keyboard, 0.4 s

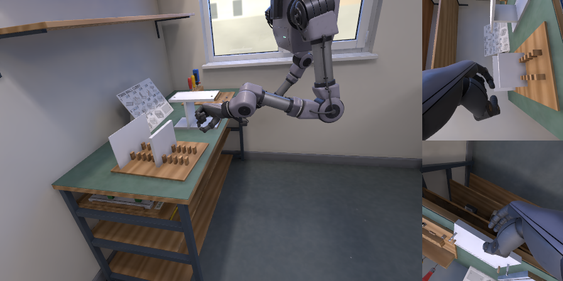R 149 608 1580, -85 0 52, 3 100 6, 35, tips 15 22 124, 23 72 125, 5 71 125, -13 72 122, -33 72 110. L -97 392 854, -79 57 -22, 40 21 -89, 6, tips 16 -31 108, 22 -62 110, 5 -43 74, -11 -40 66, -27 -38 59. Base. Camera 1417, -5 47 88, 99 11 0

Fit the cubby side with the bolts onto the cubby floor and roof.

R> a22 f1 w14
